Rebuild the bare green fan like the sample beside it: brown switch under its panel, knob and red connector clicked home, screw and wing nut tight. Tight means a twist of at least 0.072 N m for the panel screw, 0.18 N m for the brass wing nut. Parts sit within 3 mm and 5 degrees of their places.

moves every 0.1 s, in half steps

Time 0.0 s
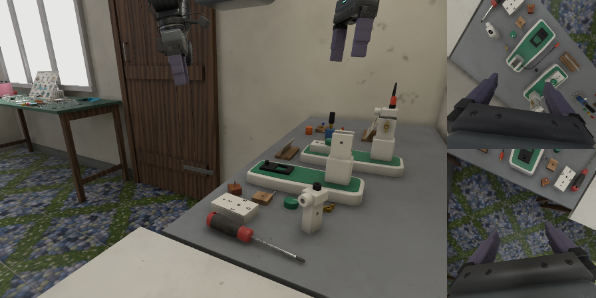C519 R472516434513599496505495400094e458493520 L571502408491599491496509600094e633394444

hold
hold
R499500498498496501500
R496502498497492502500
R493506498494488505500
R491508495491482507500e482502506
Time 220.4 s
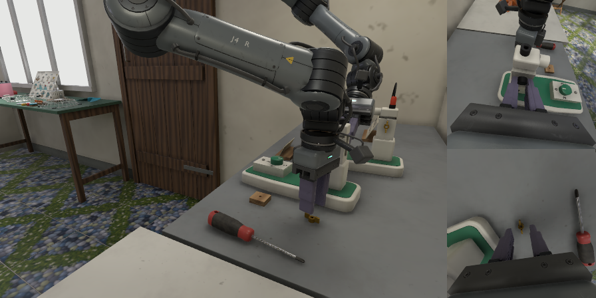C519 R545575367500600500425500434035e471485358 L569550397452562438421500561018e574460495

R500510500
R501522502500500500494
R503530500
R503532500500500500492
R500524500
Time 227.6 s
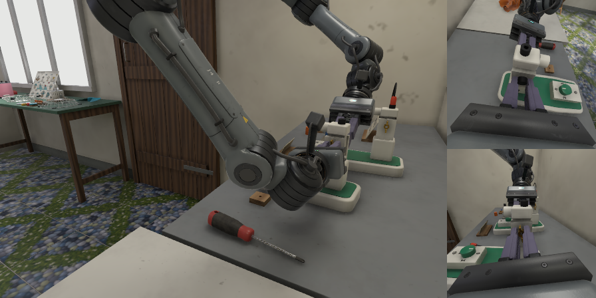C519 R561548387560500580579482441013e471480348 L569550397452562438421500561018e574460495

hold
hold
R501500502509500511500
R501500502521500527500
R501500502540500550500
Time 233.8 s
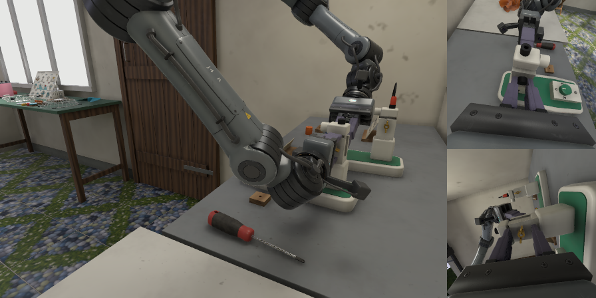C519 R561548387560499580503600498042e470480348 L569550397452562438421500561018e574460495

R501498502436502416500
R500500500436502416500
R500500500437502417500
R500500500435500418500
R500500500434500417500
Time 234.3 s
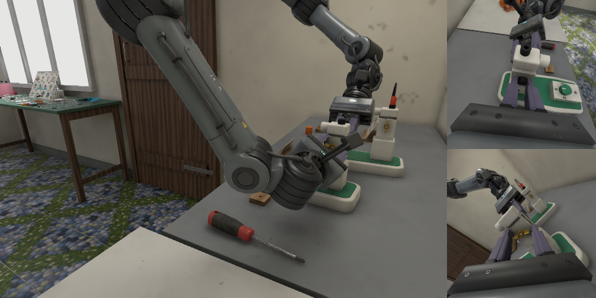C519 R561548387560500580569550448042e472481351 L569550397452562438421500561018e574460495

R502500499436500416500
R500500503437500417500
R500500503437500417500
R500500500437500417500
R500500500436502416500
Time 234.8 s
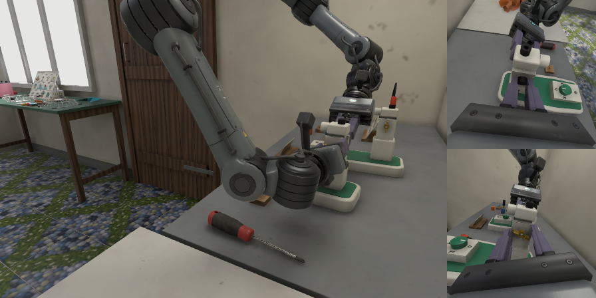C519 R561548387560500580571453447042e476484362 L569550397452562438421500561018e574460495

R500500500451502434500
R498500501478500469500
hold
hold
R500500500501500502464
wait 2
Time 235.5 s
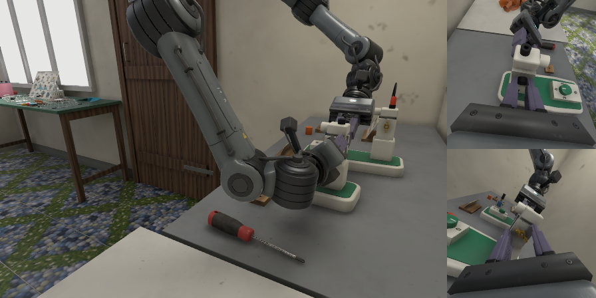C519 R561548388560499580558431455042e477485365 L569550397452562438421500561018e574460495

hold
hold
hold
hold
hold
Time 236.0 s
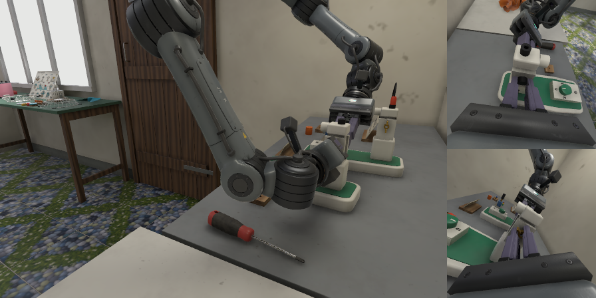C519 R561548388561499580558432455012e477485365 L569550397452562438421500561018e574460495

R500500500513500520500
R500500500541500555500
R500500497561498577500
R499500498567498585500
R500500500565500586500
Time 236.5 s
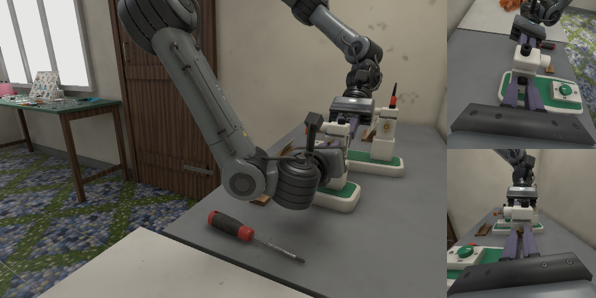C519 R561548387560499580579490440012e476484359 L569550397452562438421500561018e574460495

R500500500565500586500
R500500500567498587500
R500500500567498587500
R498500501567500585500
R498500501567500585500
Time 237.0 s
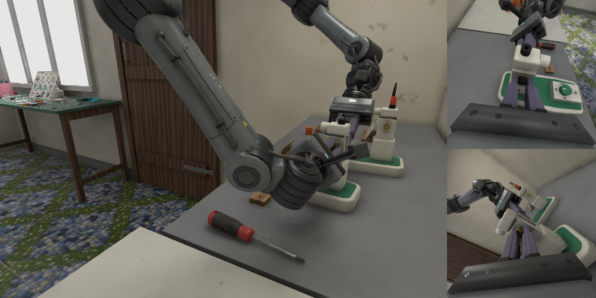C519 R561548387561500579547580464012e471480350 L569550397452562438421500561018e574460495

R500500500565498586500
R500500500567498585500
R500500500567498585500
R498500501567498585500
R498500501565500586500
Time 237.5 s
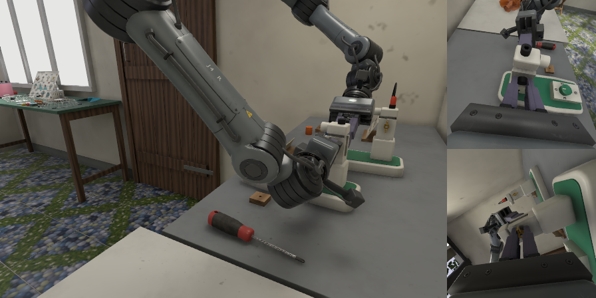C519 R562548387560499580469592524012e469480347 L569550397452562438421500561018e574460496

R497500500565500586500
R499500498567498585500
R500500500567498585500
R500500500567500585500
R500500500567500585500
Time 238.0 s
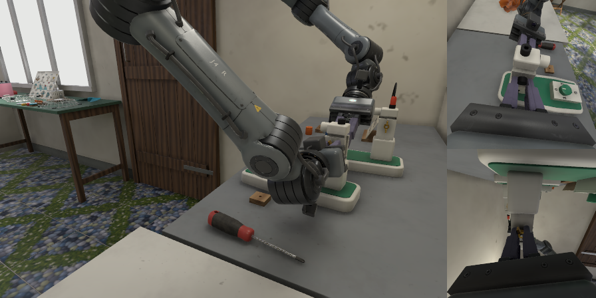C519 R561548388560500580421514560012e470480349 L569550397452562438421500561018e574460495

R499500498567500585500
R500500500565500586500
R500500500565500586500
R500500500567500585500
R500500500567500585500
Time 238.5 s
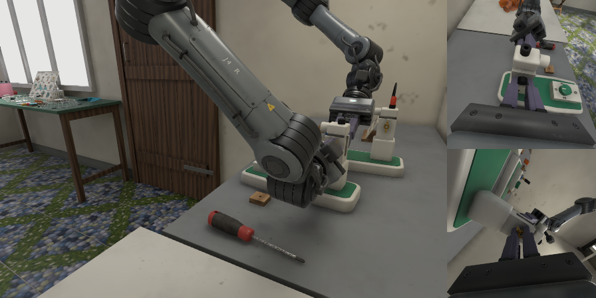C519 R561548388560500580444429542012e477480354 L569550397451561438421500561018e574460495

R502500499567500585500
R500500500565498586500
R502500499565498586500
R499500498552500566500
R499500498525500531500
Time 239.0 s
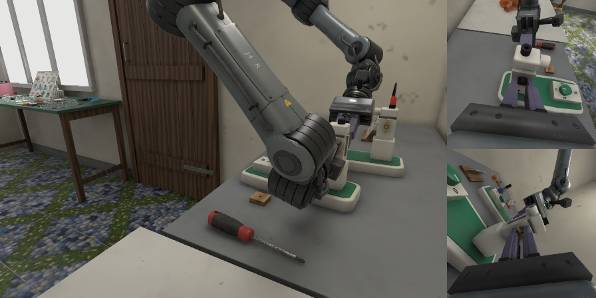C519 R561548388560499580522404482012e486477359 L569550397452562438421500561018e574460495

hold
hold
R500500500500500500530
hold
hold
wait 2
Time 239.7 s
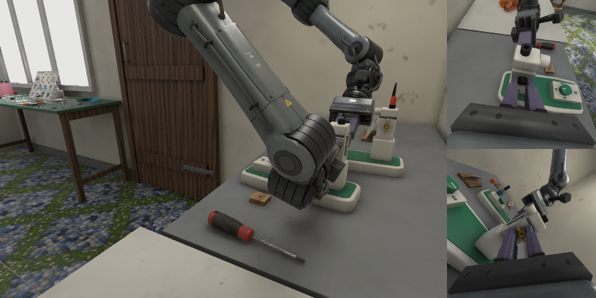C519 R561548387560499580526406480029e487477359 L569550397452562438421500561018e574460495

hold
hold
hold
R500500500498500497500
R500500500490500487500
R501500502479500473500
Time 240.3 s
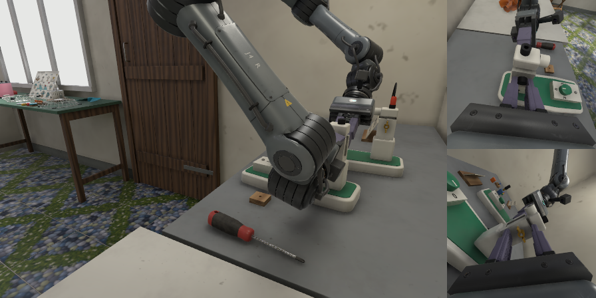C519 R561548387560499580522404483042e486477359 L569550397452562438421500561018e574460495

R501500502460500450500
R500500500444502427500
R499500498437502417500
R500500500434500417500
R502500499434500417500
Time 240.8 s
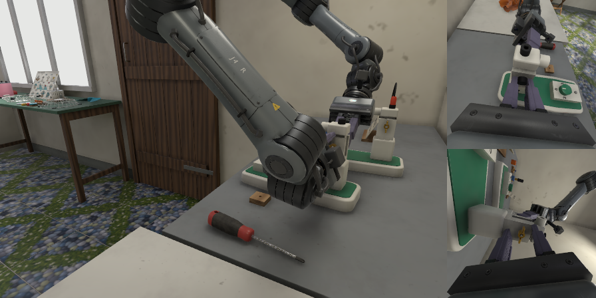C519 R561548388560499580466410525042e478480354 L569550397452562438421500561018e574460495

R500500500436500416500
R497500500436502416500
R500500500436502416500
R500502500435500418500
R502500499435500418500
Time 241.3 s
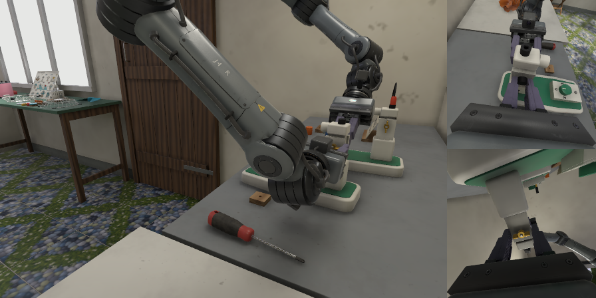C519 R561548388560499580421489560042e471480349 L569550397452562438421500561018e574460495

R500500500436502416500
R500500500436502416500
R498502501437502417500
R500500500437500417500
R500500500434500417500
